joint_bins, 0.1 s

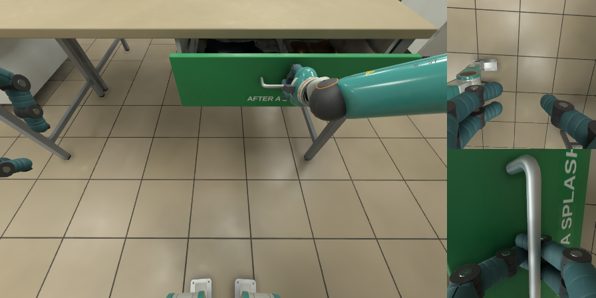R joints 56 34 -90 67 -19 -45 -62, 627 -193 93, 88 0 -47, -47 -1 -88, 0, tips 0 0 142, 12 2 144, -12 3 144. L joints 77 78 -91 134 -106 67 76, 301 248 245, 1 -1 -100, 100 0 1, 40, tips 0 29 145, 12 -28 147, -12 -28 147. Torso joints 486. Base. Head 0 57. Camera 177 0 420, 54 0 -84, 0 -100 0

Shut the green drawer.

130 123 129 116 128 135 129 0 128 128 128 128 128 128 128 128 128 128 128 128 128 128 128 128 82 128 128 128 128 128 128 128 128 128 128 128 128 128 128 128
